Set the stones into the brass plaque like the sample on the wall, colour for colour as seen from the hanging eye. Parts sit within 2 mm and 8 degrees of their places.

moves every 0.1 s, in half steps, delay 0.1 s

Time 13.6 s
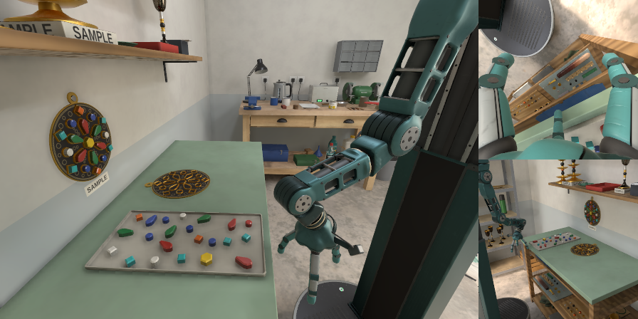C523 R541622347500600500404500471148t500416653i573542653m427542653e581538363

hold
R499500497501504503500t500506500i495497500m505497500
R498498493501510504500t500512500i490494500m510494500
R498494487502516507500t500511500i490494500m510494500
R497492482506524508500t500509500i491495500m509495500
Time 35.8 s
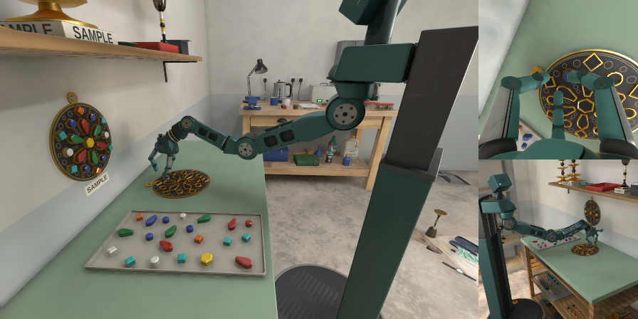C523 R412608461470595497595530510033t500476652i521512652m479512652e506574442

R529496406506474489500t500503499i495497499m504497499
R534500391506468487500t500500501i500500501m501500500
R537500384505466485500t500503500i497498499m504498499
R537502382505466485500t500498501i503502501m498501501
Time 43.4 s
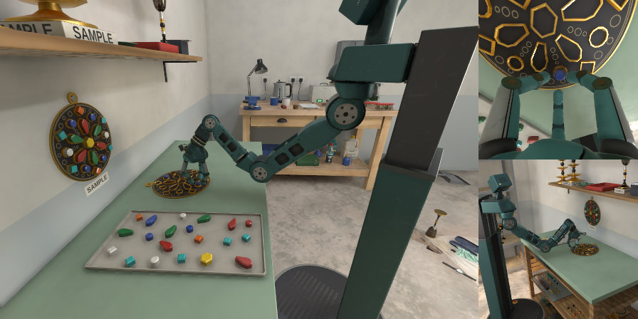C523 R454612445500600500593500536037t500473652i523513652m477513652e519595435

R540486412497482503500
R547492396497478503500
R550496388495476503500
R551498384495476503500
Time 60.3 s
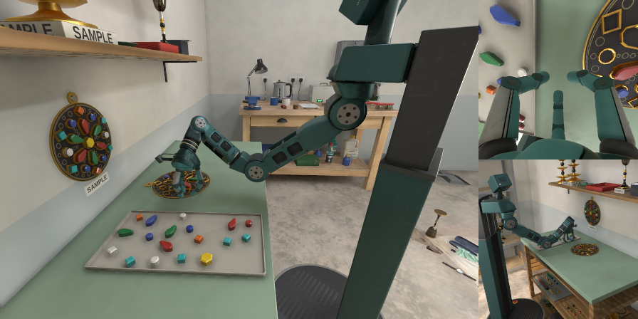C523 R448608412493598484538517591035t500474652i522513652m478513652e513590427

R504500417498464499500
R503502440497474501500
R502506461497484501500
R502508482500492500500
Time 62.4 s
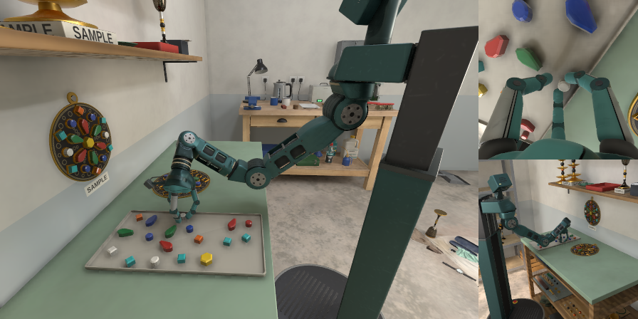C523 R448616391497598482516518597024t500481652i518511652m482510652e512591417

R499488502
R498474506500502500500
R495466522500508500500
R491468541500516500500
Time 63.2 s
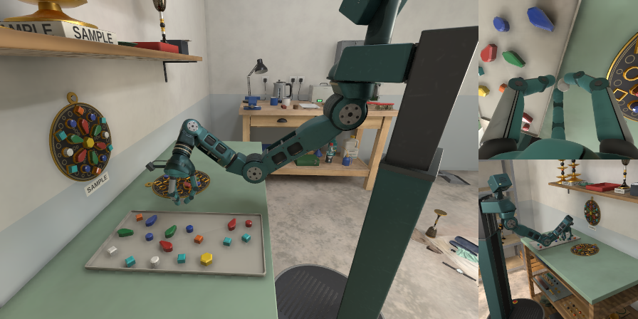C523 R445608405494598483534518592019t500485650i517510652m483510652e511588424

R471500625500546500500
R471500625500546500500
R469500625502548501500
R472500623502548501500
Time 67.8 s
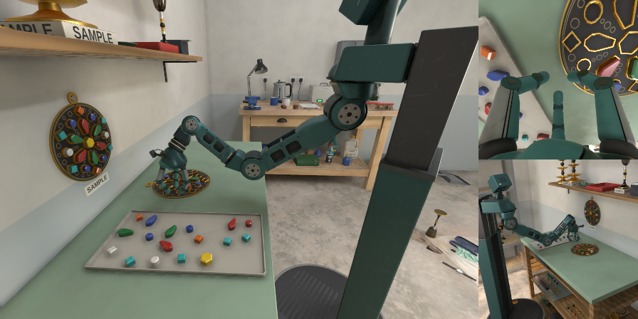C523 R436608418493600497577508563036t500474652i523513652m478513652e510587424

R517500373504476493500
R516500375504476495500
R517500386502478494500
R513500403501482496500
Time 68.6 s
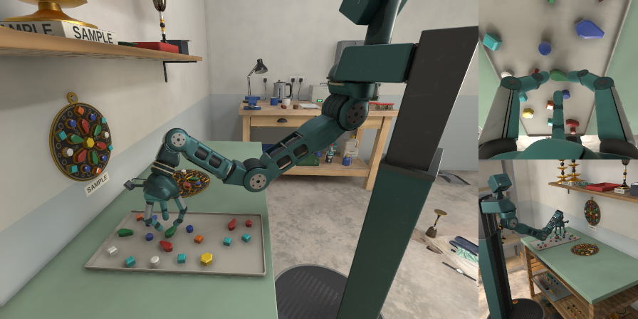C523 R443609374500600500556500583035t500474652i523513652m478513652e508584401

R500506500
hold
hold
R499516504500504500500
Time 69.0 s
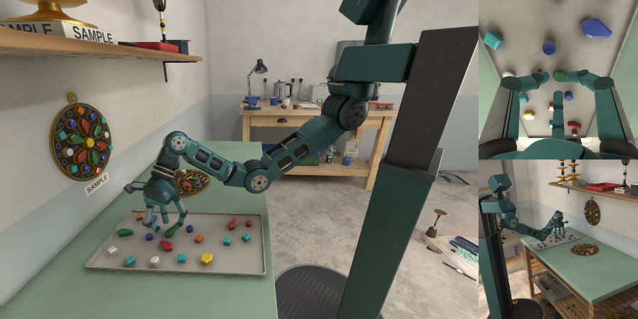C523 R443610373500600500556500583035t500474652i523513652m478513652e509584400

R496530505500508500500
R499530504
R500522500t500503500i498499500m502499500
R500512500t500505500i496498500m504498500
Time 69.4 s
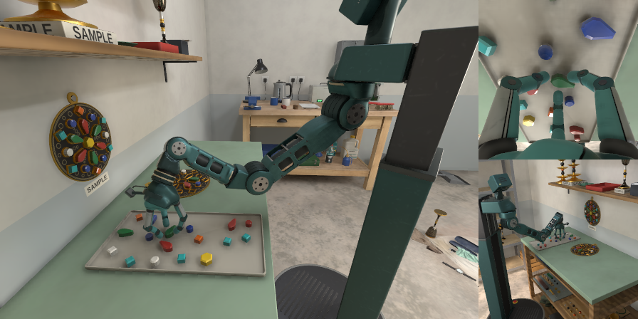C523 R442615374500600500559500581035t500474652i523513652m478513652e510586401

Rt500505500i496498500m504498500
R500502500t500505500i496498500m504497500
Rt500504500i496498500m504497500
R500500500t500501499i499499499m502499499
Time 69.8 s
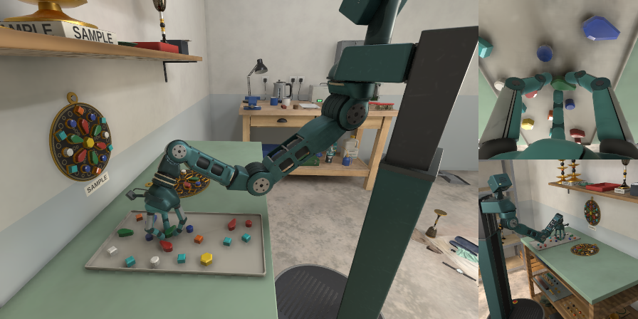C523 R442616374500600500559500581027t500479652i519511652m481511653e511587401

Rt500503498i495497497m506497497
R500498500t500505497i493496496m507496496
R499486502t500505498i493496497
R501474504
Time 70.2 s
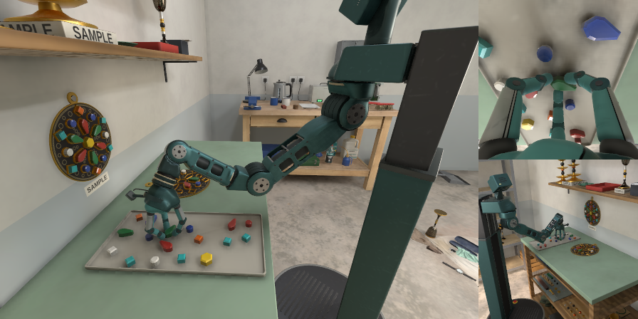C523 R442616374500600500559500581024t500481652i518510652m482510652e511587401

R496466518
R492466535
R485474565m507496497
R478486592
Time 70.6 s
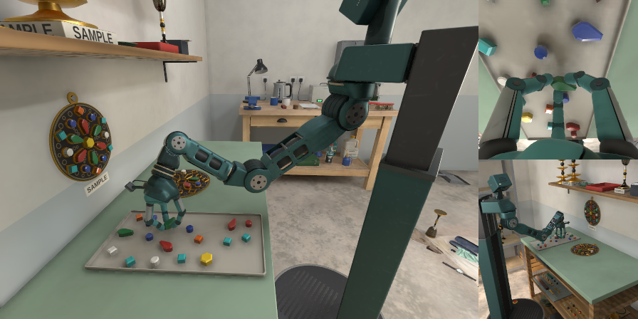C523 R442610378500600500559500581023t500481652i518510652m482510652e509585402

R474494609
R473498620
R472500623500502500500
R472500623
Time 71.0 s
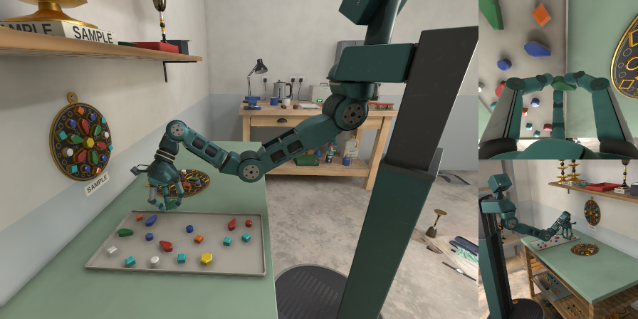C523 R436608400500600500559500581023t500481652i518510652m482510652e505581414

R472500621
R473500620
R475500608
R479502590
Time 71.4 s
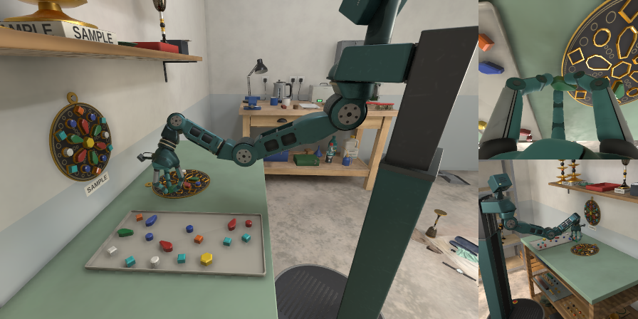C523 R430609426500600500559500581023t500481652i518510652m482510652e502572429

R486504563
R491508539
R496512518
R498514506
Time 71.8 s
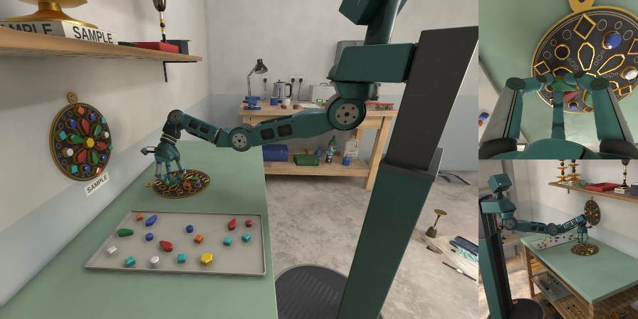C523 R427610441500600500559500581023t500481652i518510652m482510652e500563437

R500510500
R500504500
hold
hold
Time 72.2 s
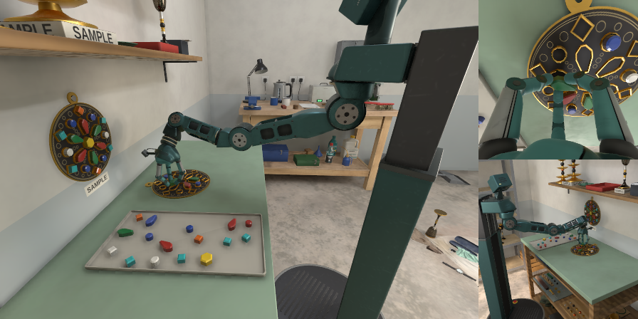C523 R427612441500600500559500581023t500481652i518510652m482510652e500563438

hold
R501506498
R501514498500502500500
R501518498
R500518500
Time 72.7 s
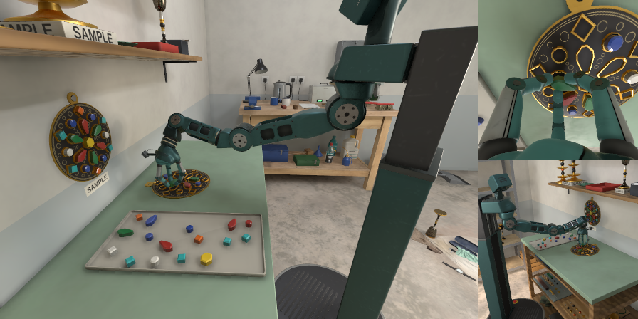C523 R427613441500600500560500580023t500481652i518510652m482510652e500564437

R500514500
R500508500t500503499i495498498m505497498
Rt500501500i498499500m502499500
Rt500499500i501500500m499500500
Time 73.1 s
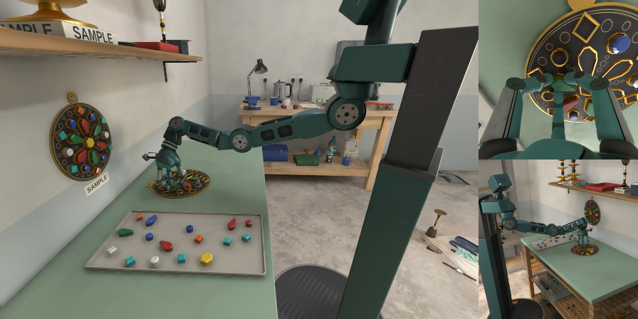C523 R427616441500600500560500580023t500481652i518510652m482510652e500565437

R500502500t500499500i501501500m499501500
Rt500498500i502501500m499501500
Rt500497500i503502500m498501499
hold
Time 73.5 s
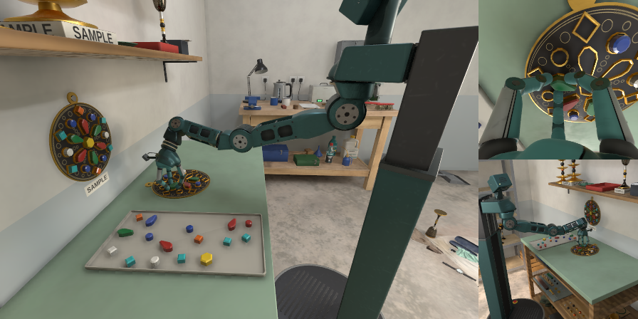C523 R427616441500600500560500580026t500480652i518510651m480511653e500565437

hold
Rt500497500i500500501
Ri499500500
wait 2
Rt500498501
R501498498
R501488496
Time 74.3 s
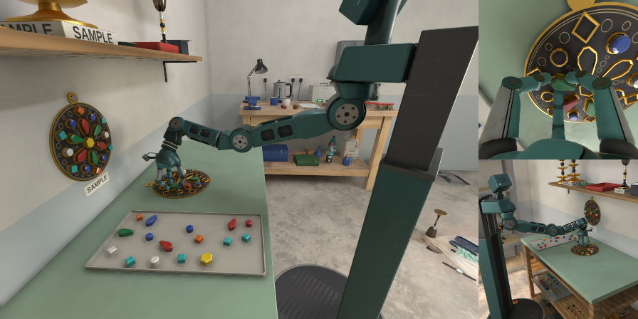C523 R427616441500600500560500580030t500478651i520512652m479512652e500565437

R503476492500498500500t500496502i501501501m499501501
R506470481497494501500t500499501m500500501
R515470463496490501500
R523478436494486500500
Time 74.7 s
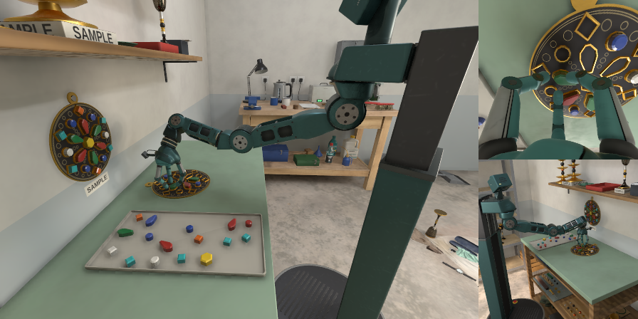C523 R427612439500600499558501581034t500474653i521512652m478513653e500565436

R530486411491480501500
R537492396491476503500
R540496387489472503500
R540498385487472502500
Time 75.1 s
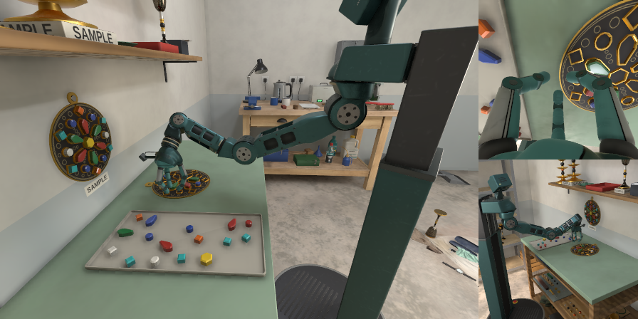C523 R433608422498600494547506588033t500475653i521512653m479512653e503575429

R540498385487472502500
R540500385489472503500
R541500383489472503500
R541498383487474502500
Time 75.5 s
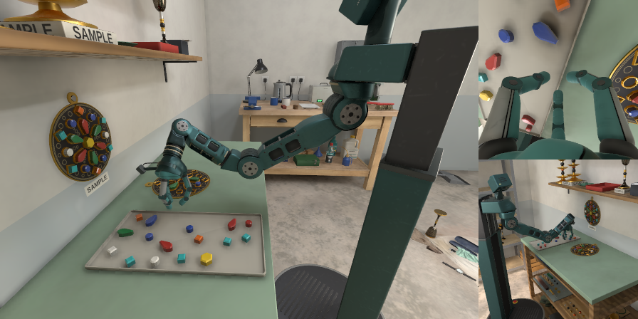C523 R442608396498599485527515595033t500475653i521512653m479512653e507583419

R540498385487474502500
R538498386489472503500
R537498388489472503500
R533500399489476503500
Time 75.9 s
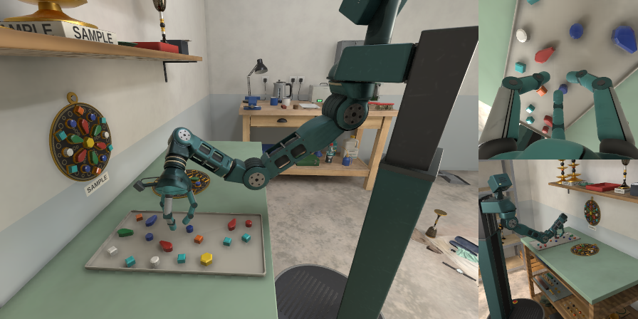C523 R451608371500597476507524597033t500475653i521512653m479512653e510587408

R530502415491480501500
R522504440493486502500
R513506460494492500500
R506508481496496499500
